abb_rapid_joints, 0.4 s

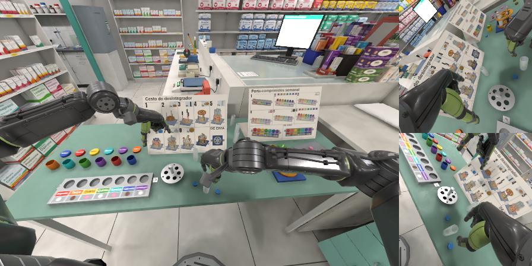R joints 83 27 -87 125 55 -71 56, 378 32 122, 0 0 -100, 70 71 0, 25, tips 15 19 124, 15 75 126, 7 43 74, -10 40 66, -22 39 59. L joints 95 72 -83 116 90 -63 11, 453 252 202, 0 0 -100, -82 58 0, 65, tips 15 7 124, 15 -101 125, 6 -43 74, -10 -40 66, -21 -39 59. Torso joints 458. Base. Camera 106 18 555, 74 14 -65, 19 -98 0
T_ROB_R: MoveAbsJ [82.9,27.4,-86.7,124.7,54.9,-71.1,56.0], vmax, fine, tool0;
T_ROB_R: g_MoveTo 25.3;
T_ROB_R: Set_thumb [14.7,18.8,124.0];
T_ROB_R: Set_index [14.8,75.1,125.6];
T_ROB_R: Set_middle [6.7,43.1,74.3];
T_ROB_R: Set_ring [-10.2,40.4,65.9];
T_ROB_R: Set_little [-21.7,39.3,59.2];
T_ROB_L: MoveAbsJ [94.9,71.7,-83.2,116.4,89.8,-63.1,11.2], vmax, fine, tool0;
T_ROB_L: g_MoveTo 64.6;
T_ROB_L: Set_thumb [15.0,7.4,124.2];
T_ROB_L: Set_index [15.0,-101.4,125.1];
T_ROB_L: Set_middle [6.4,-43.1,74.5];
T_ROB_L: Set_ring [-9.8,-40.2,65.9];
T_ROB_L: Set_little [-21.3,-38.8,59.4];
Set_torso [457.5];
Set_base [0.0,0.0,0.0];

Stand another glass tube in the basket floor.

T_ROB_R: MoveAbsJ [81.5,25.9,-87.7,124.5,52.4,-71.3,57.4], vmax, fine, tool0;
T_ROB_R: g_MoveTo 25.5;
T_ROB_R: Set_thumb [14.8,18.6,124.1];
T_ROB_R: Set_index [14.5,75.5,125.6];
T_ROB_R: Set_middle [6.6,43.1,74.4];
T_ROB_R: Set_ring [-10.2,39.8,66.2];
T_ROB_R: Set_little [-20.9,38.9,59.3];
T_ROB_L: g_MoveTo 63.9;
T_ROB_L: Set_thumb [15.0,7.2,124.3];
T_ROB_L: Set_index [15.0,-102.2,124.5];
T_ROB_L: Set_middle [6.4,-43.1,74.6];
T_ROB_L: Set_ring [-9.8,-40.2,66.0];
T_ROB_L: Set_little [-20.6,-38.9,59.5];
Set_base [0.1,0.1,0.0];
